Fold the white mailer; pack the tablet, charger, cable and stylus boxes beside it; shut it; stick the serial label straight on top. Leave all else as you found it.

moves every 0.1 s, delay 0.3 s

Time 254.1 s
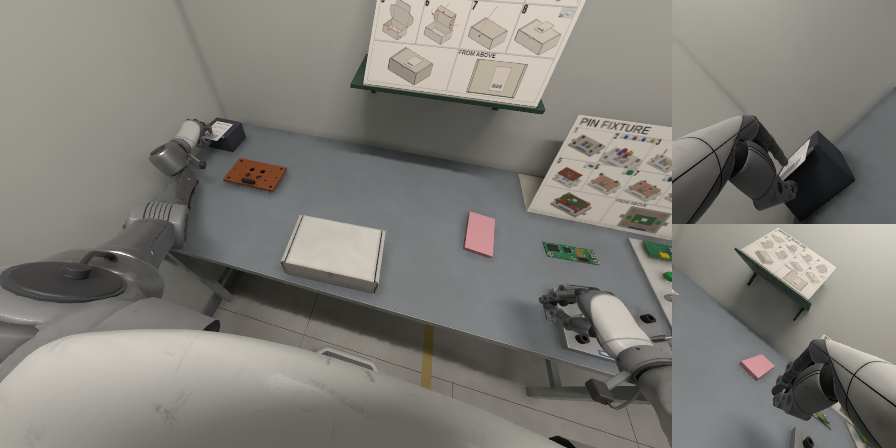C555 R616627288505591542510458590000t518545634i525556635m507554635r489556632e646546179 L378637452497570572479570431013t515470634i516429636m507453580r489456571e405603323 E516555

Lt501496500i501505500
Li501505500
Lt500496501i500506500
Lt500497501i500505500
Lt500496500i500506500
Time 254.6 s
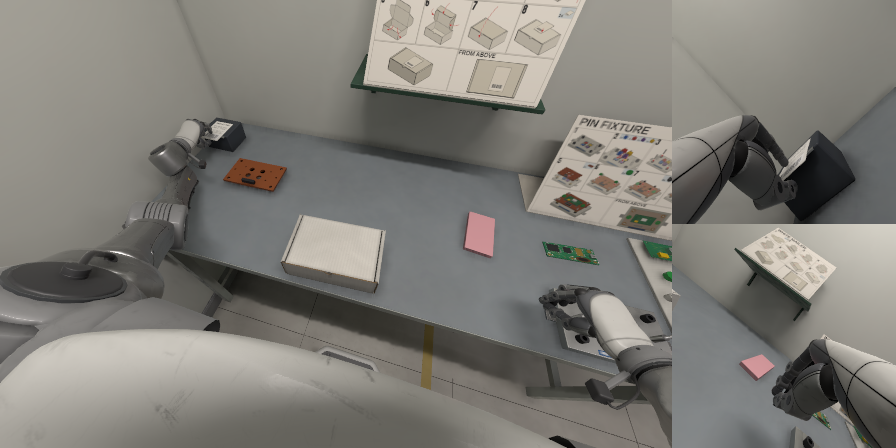C555 R616627288505591542510458590000t518545634i525556635m507554635r489556632e646546179 L378637452497570572479569431011t515468634i517431636m507453580r489456571e405603323 E516555

Lt501494500i501506500
Lt501494500i501506500
Li500501499
Lt501490497i501510497
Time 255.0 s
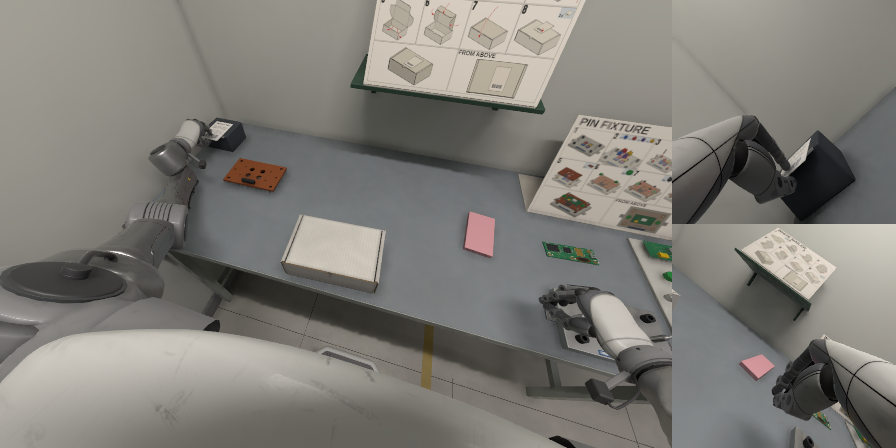C555 R616627288505591542510458590000t518545634i525556635m507554635r489556632e646546179 L378637452497570572479569431003t516464635i517438636m507453580r489456571e405603323 E516555

Lt501491496i502510496m500500498r500500498
Lt501491497i502511497
Lt501492498m500500497r500500498
L500497498t500492498
